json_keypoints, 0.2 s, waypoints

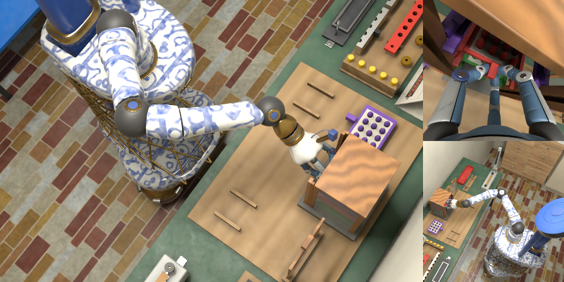R 751 7 966, 76 -1 -65, -2 -100 0, 13, tips 0 -17 149, 10 9 148, -9 9 148. Base. Camera 855 -412 2305, -29 22 -93, 80 58 -11
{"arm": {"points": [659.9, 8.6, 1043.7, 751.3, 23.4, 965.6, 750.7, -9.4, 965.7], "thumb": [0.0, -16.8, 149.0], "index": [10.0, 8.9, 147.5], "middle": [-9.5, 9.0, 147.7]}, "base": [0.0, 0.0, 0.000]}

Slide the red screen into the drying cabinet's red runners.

{"arm": {"points": [660.3, 7.9, 1044.8, 752.2, 16.0, 967.4, 751.8, -4.2, 967.5], "thumb": [0.0, -7.7, 140.2], "index": [8.5, 1.1, 143.9], "middle": [-8.3, 1.2, 144.5]}, "base": [0.2, 0.0, 0.000]}
